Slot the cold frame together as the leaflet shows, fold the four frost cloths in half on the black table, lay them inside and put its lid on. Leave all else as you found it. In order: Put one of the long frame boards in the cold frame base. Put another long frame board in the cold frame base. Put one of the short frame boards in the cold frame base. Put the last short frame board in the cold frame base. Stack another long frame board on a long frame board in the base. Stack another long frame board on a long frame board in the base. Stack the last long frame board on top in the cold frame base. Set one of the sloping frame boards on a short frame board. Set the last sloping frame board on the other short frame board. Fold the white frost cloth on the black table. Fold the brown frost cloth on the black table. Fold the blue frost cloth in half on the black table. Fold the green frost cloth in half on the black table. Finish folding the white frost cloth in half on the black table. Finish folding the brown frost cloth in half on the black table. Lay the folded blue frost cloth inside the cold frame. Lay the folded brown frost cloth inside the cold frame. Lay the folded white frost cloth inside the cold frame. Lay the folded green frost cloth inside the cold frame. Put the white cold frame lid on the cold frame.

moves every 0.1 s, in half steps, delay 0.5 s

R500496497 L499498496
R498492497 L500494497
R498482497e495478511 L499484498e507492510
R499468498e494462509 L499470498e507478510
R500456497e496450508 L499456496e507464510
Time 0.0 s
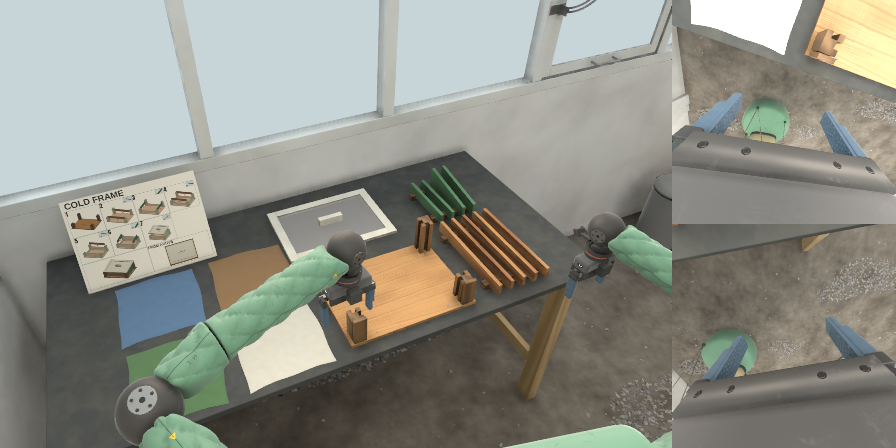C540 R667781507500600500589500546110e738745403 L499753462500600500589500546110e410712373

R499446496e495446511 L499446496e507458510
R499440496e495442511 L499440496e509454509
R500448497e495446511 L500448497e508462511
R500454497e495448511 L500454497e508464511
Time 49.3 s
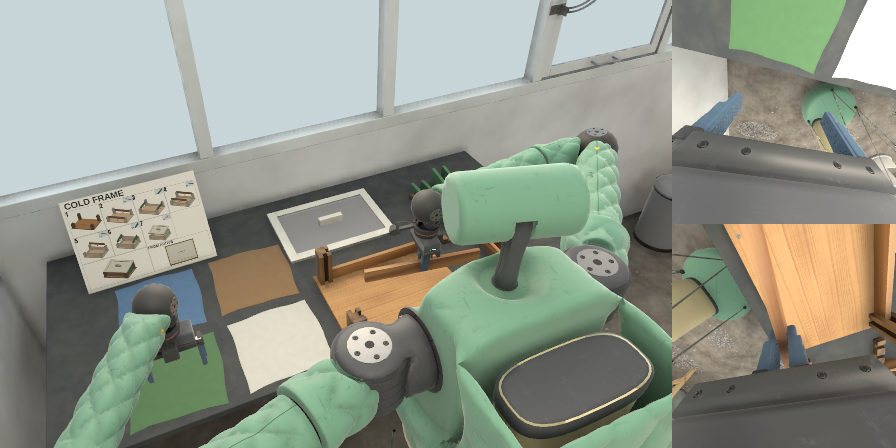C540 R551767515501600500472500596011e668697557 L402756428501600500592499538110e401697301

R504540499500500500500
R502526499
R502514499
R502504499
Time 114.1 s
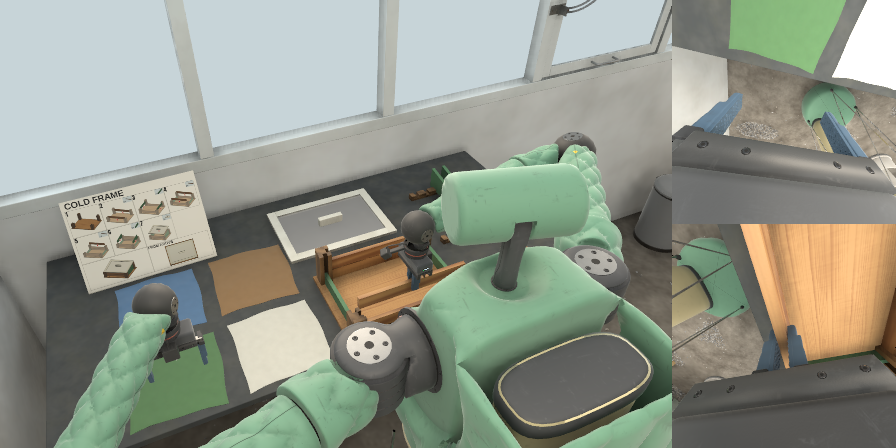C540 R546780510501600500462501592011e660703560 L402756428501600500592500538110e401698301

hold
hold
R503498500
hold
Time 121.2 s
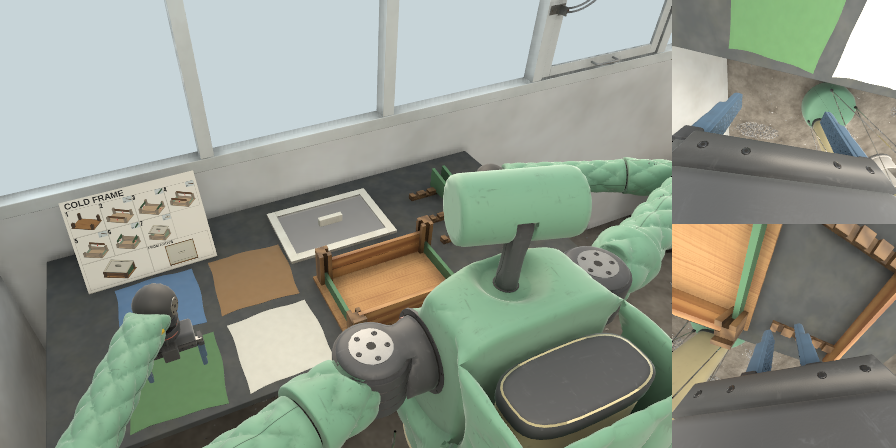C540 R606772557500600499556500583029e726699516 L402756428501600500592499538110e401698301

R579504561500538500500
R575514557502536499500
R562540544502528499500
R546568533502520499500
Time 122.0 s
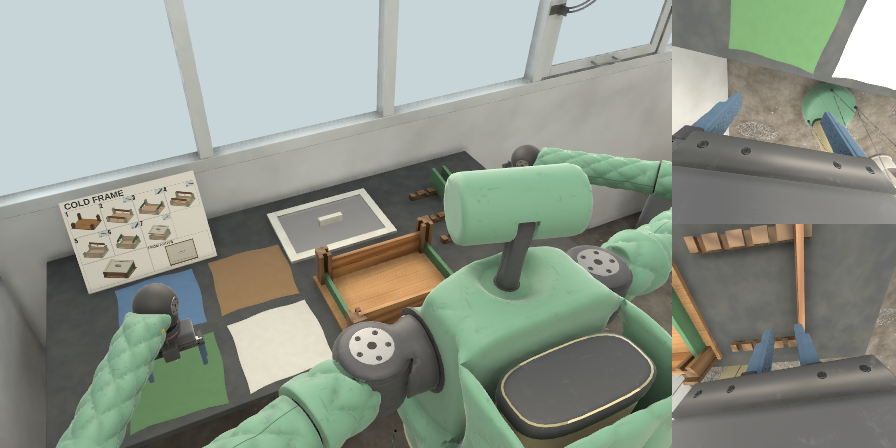C540 R639775582500600500590500544029e735700503 L402756428501600500592500538110e401698302

R499544498
R500542497
R502534499
R502526499
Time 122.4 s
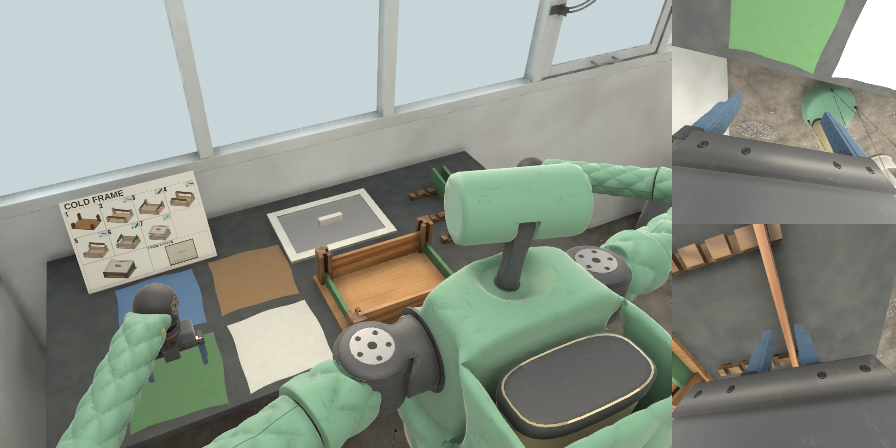C540 R643793586500600499593500538029e733702505 L402756428500600500592500538110e401699302

R499514498
hold
hold
R500496497500500500470
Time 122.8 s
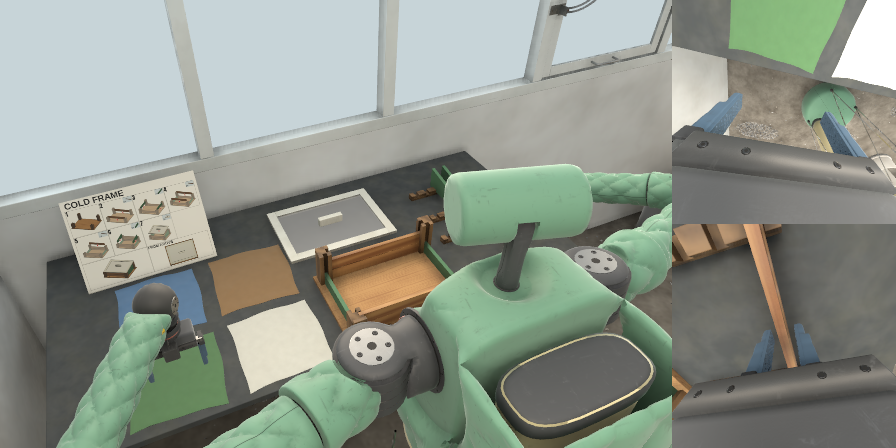C540 R643803585500600499593500538029e732704508 L402756428501600500592500538110e401699301

hold
hold
hold
hold
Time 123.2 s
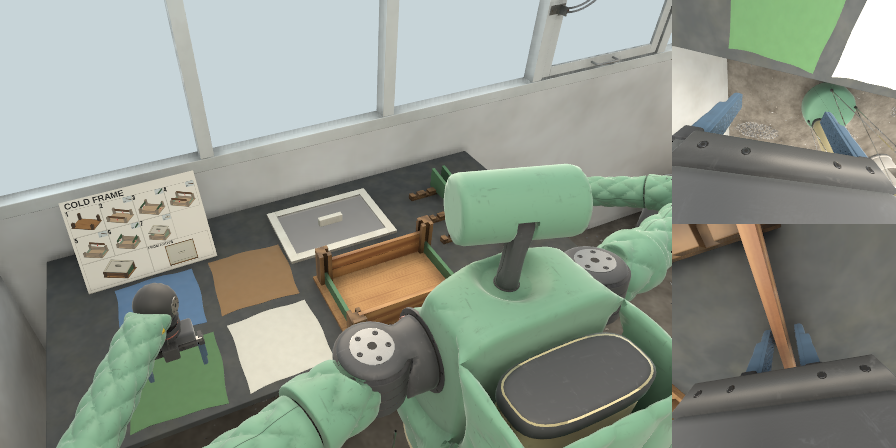C540 R643806586500600500593500538029e731704508 L402756428501600500592500538110e401699301

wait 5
R499496498
hold
hold
R500498497
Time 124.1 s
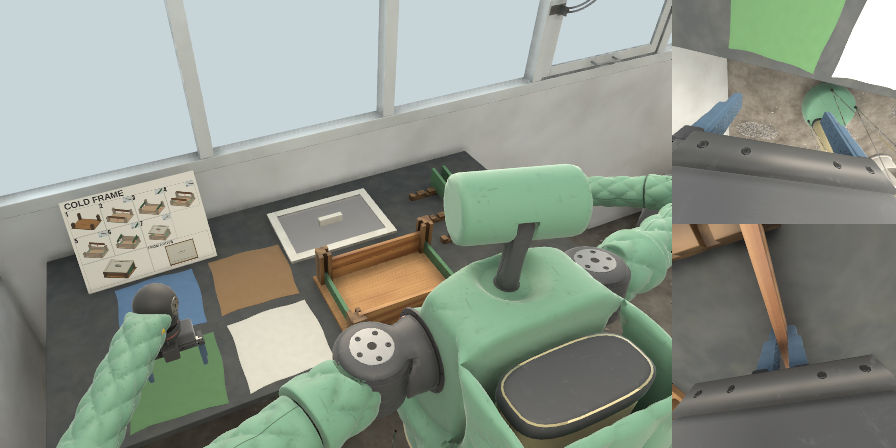C540 R643806585500600499593500538011e731704508 L402756428500600500592500538110e401699301

hold
R500496497
R500484497
R502472499
R502458499
R499444498
R499428498
R502412499
R502404499
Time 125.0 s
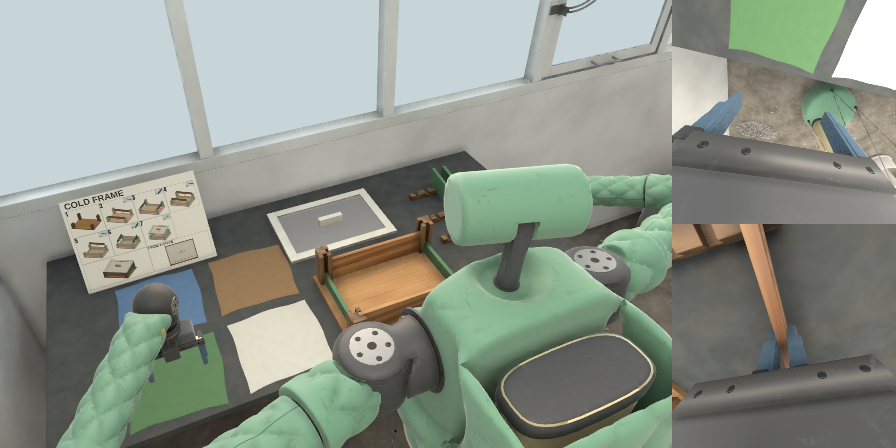C540 R643804585500600500593500538011e732704508 L402756428500600500592500538110e401699301

R499400498
R496398498500498500500
R486404495500494500500
R460424492500484500500
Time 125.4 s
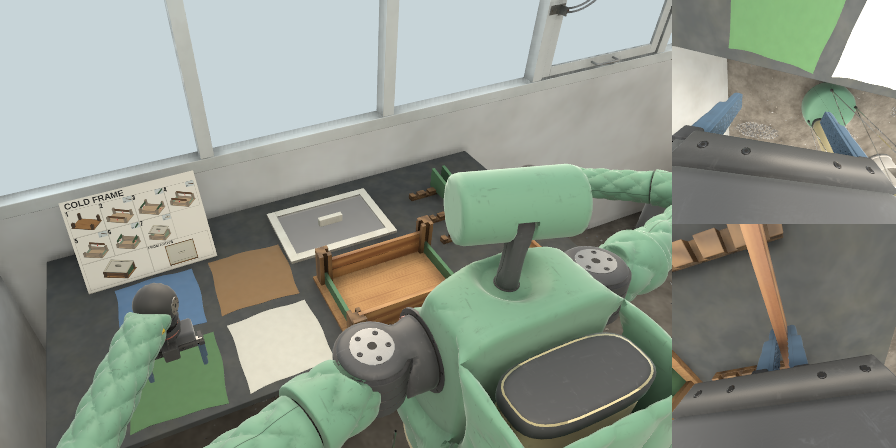C540 R643790585500600500593500538011e734702504 L402756428500600500592500538110e401699301

R429452487500474500500
R412478484500468500500
R409492484500466500500
R410496481500466500500
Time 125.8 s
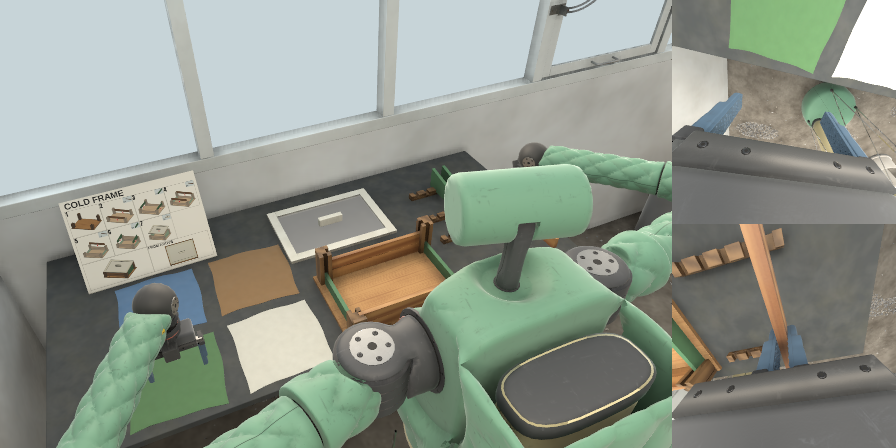C540 R642770585500600500592500540011e735700502 L402756428500600500592500538110e401699302

R410496481500466500500
R410498481500464500500e442472564 Le494500505
R410498481500464500500e436468566
R408494482500466500500 Le492496506
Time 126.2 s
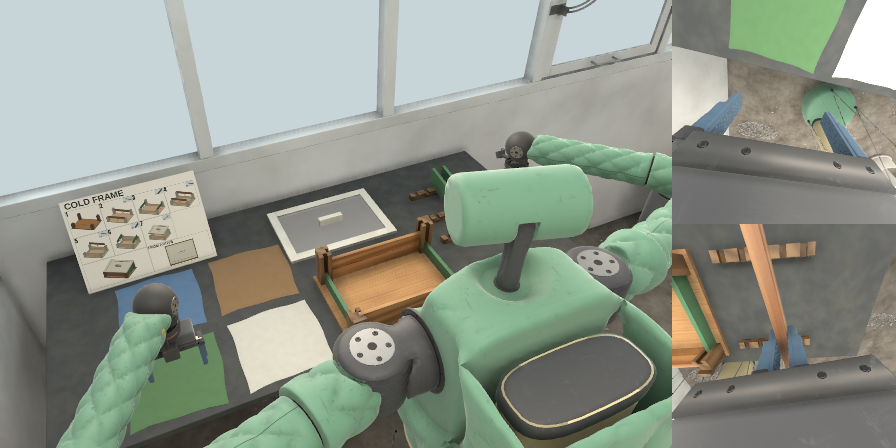C540 R628764583500600500583500555011e731699509 L402756428501600500592500538110e401699302

R407498481500466500500e434496562
R411496483501466502500 Le495486506
R416504482498466501500
R411496483498464501500
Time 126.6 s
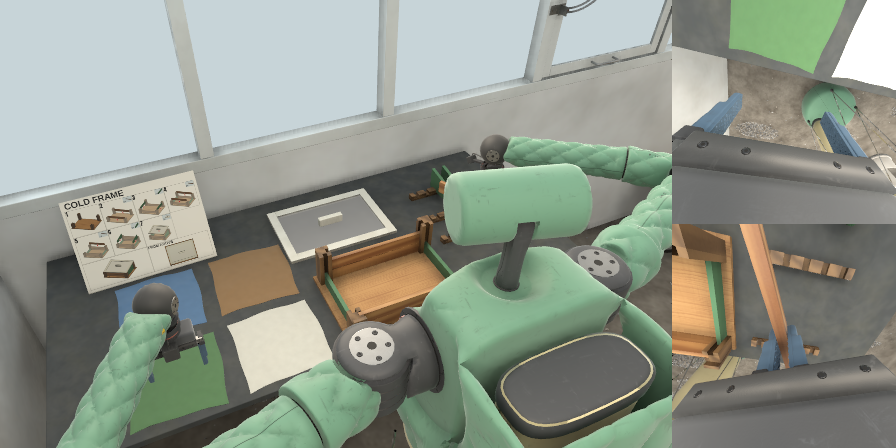C540 R607764580501600500565499576011e719696524 L402756428500600500592500538110e401700301

R411498483500466500500
R411496483501466502500
R414496483501466502500e419494549
R411498483500464500500
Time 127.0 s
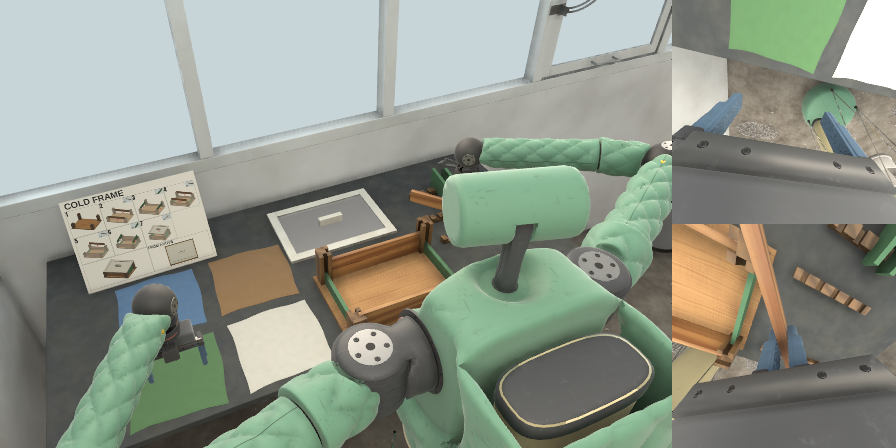C540 R587764576501600500544500590011e705694536 L402756428501600500592500538110e401698301

R411498483500466500500
R411496483501466502500
R412498484501466502500e412500539
R414498483500466500500e408500537
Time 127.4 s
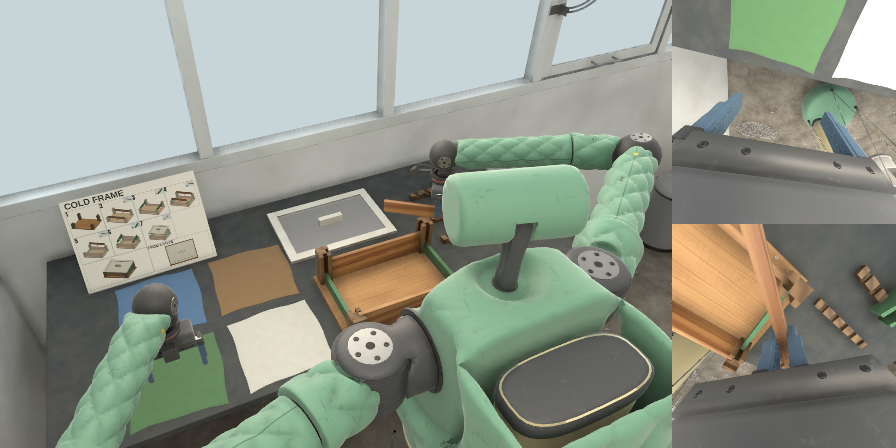C540 R568764573501600500520500598011e690694546 L402756428501600500592500538110e401699301

R414498483498466501500e407498532
R410498481498464501500 Le493498510
R416500482500466500500
R429512487501472502500
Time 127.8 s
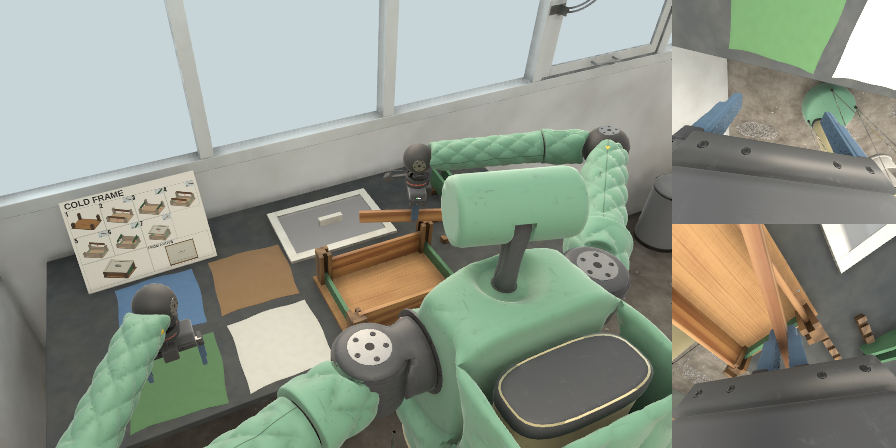C540 R551764571501600500498500600011e678694553 L402756428501600500592500538110e401699301

R451534491501482502500
R478534494501490502500
R495526496
R504512499
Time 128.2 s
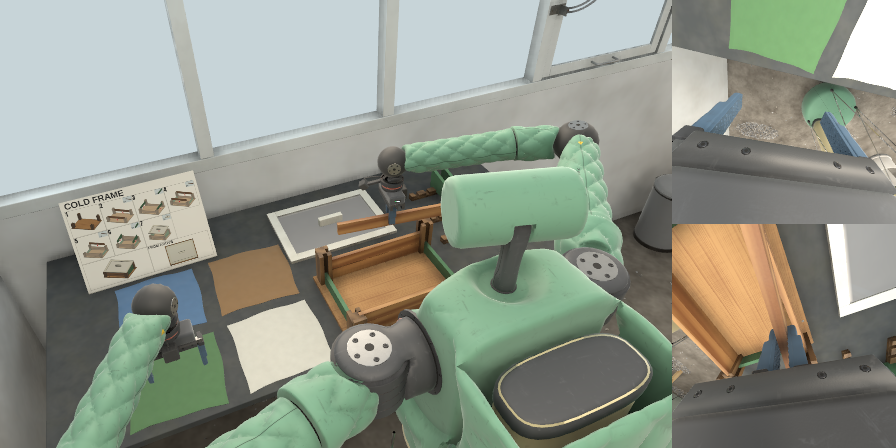C540 R530764567501600500470501595011e655692561 L402756428501600500592500538110e401698301

hold
hold
hold
hold
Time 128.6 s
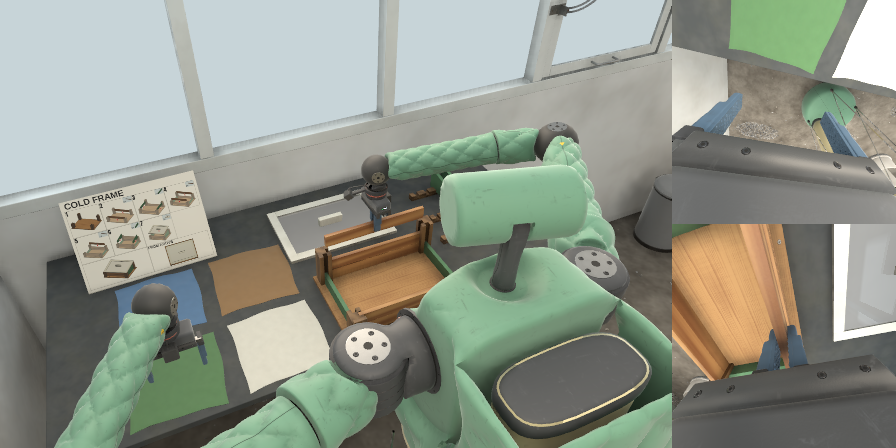C540 R523771566501600500461500592011e648695563 L402756428501600500592500538110e401698301

hold
hold
R506498501
hold
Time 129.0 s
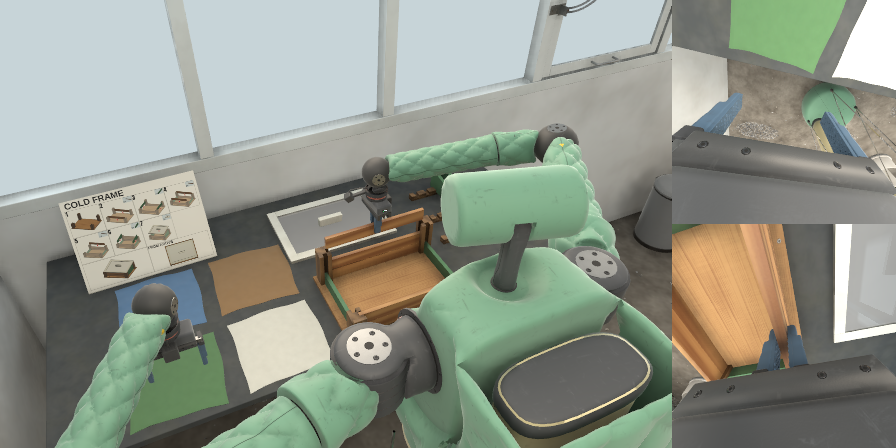C540 R523772566501600501461500592011e648697563 L402756428501600500592499538110e401698301

hold
hold
R503500498
R503502498
R503504498
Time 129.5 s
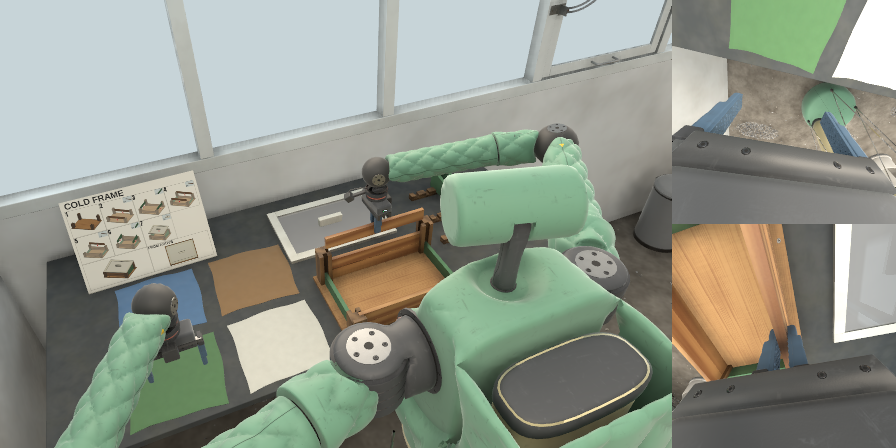C540 R524772566501600501461500592011e648697563 L402756428501600500592500538110e401698301

R502504499
hold
hold
hold
R503500498
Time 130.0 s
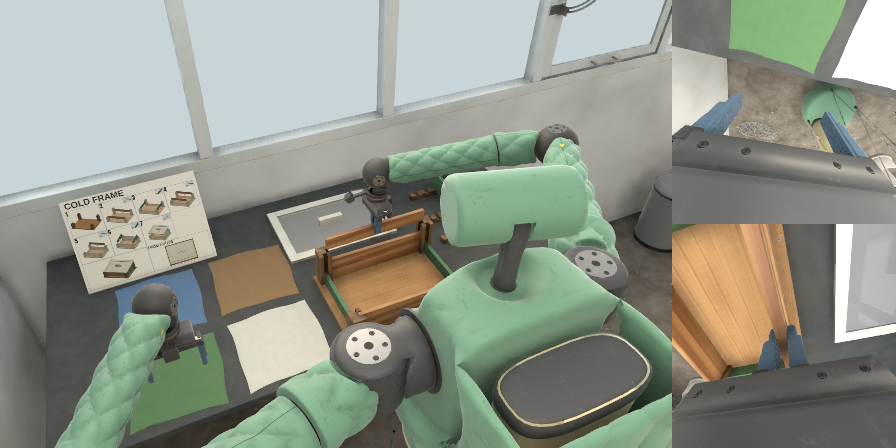C540 R524773566501600500461500592011e648697563 L402756428501600500592499538110e401698301

R503506498
R503510498500502500500
R503508500
R503508500
R502506499
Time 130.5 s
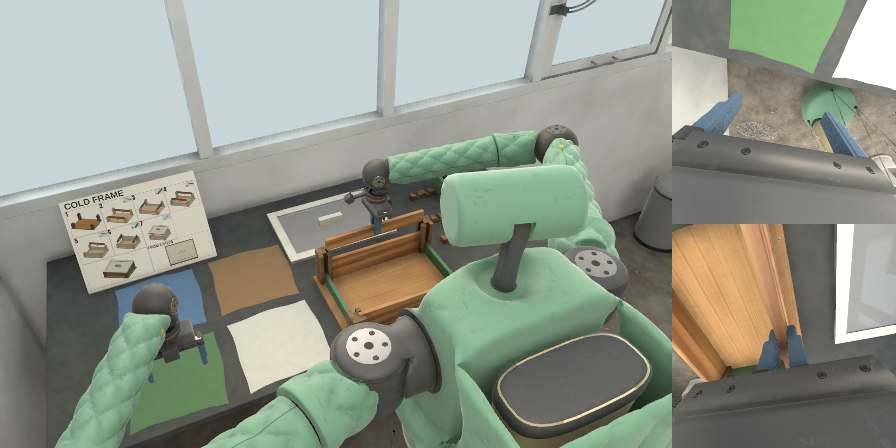C540 R524774566501600501461500592011e648698563 L402756428501600500592499538110e401698301

R503504498
hold
hold
hold
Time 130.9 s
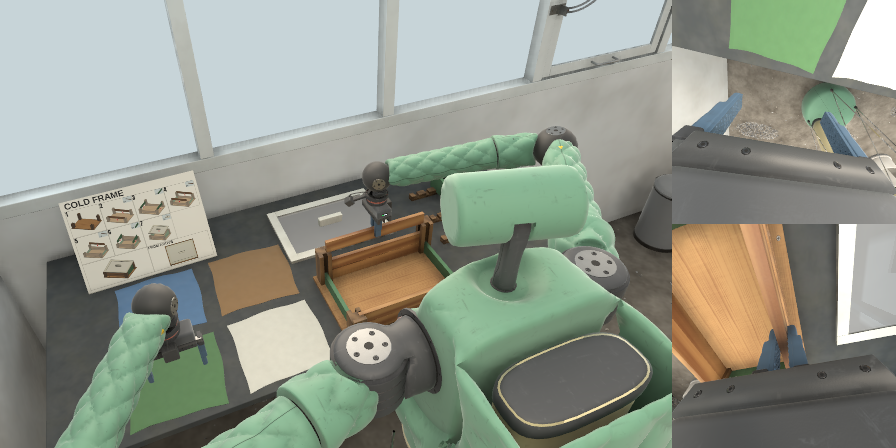C540 R524776566501600500462500593011e648699563 L402756428501600500592500538110e401698301

R502510499
R502520499
R504530499
R504532499
R502530499
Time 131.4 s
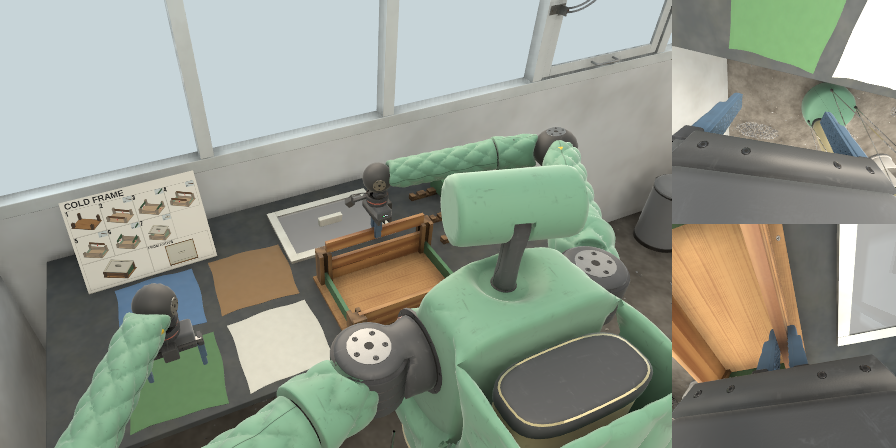C540 R524777566501600500462500593011e648699563 L402756428501600500592499538110e401698301

R502522499e487508502
R503518498
R503512498
R502508499
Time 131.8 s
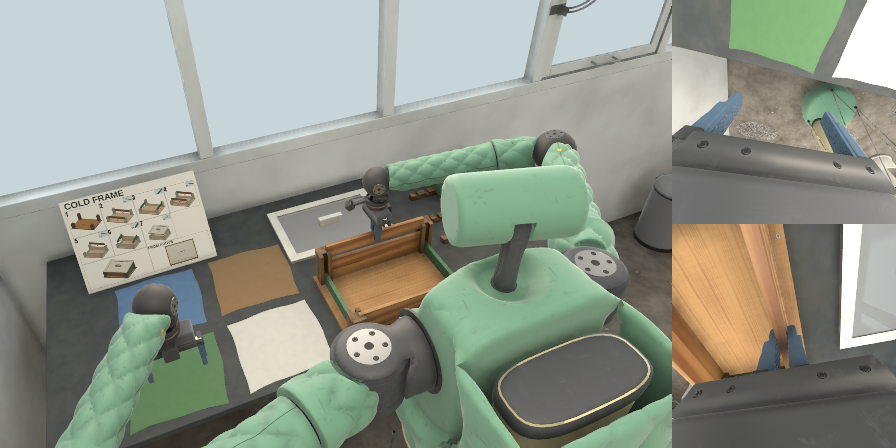C540 R524782566501600500462500593011e648702563 L402756428501600500592500538110e401698301

hold
hold
R502502499500500500515
hold
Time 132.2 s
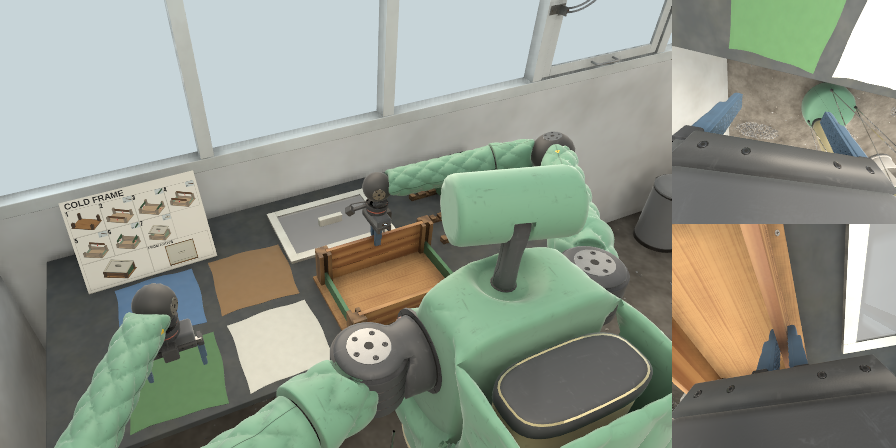C540 R524785566500600500462500593012e647703563 L402756428501600500592500538110e401698301

hold
R502500499
hold
R503494498
hold
